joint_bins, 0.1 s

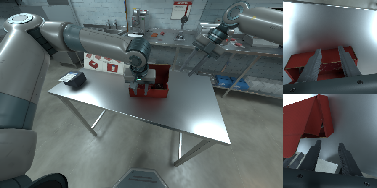R joints 111 47 -96 93 -57 82 65, 613 -206 208, -4 41 -91, -32 -87 -38, 44. L joints 109 23 -95 123 89 -85 101, 517 38 120, 29 0 -96, 0 100 0, 44. Torso joints 660. Base. Head 4 45. Camera 137 6 487, 71 5 -71, 8 -100 0

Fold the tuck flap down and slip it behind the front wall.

120 131 133 121 143 126 125 89 124 123 130 115 139 126 120 89 128 128 128 128 128 128
